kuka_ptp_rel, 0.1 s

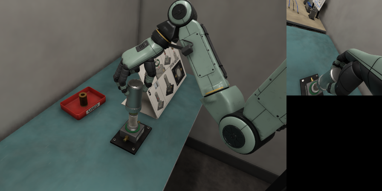R joints 43 5 124 37 -109 -51, 449 -173 241, 0 0 -100, 89 45 0, 43, tips 20 25 148, 31 87 149, 8 88 149, -13 52 68. Torso joints 825. Camera 326 337 636, 14 -77 -63, -96 -25 9

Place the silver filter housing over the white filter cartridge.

PTP_REL {A1 0.01, A2 -0.07, A3 -0.87, A4 0.33, A5 -0.01, A6 -1.60}
GRIP(28.4)
